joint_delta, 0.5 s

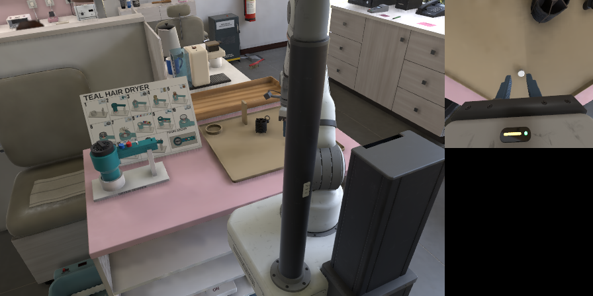R joints 25 37 109 1 35 -69, 519 -212 62, -1 1 -100, 69 -72 -2, 32. Torso joints 562. Base. Camera -456 427 771, 78 -28 -56, -38 -92 -6

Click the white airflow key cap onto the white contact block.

R508511495499493496500 B500500500
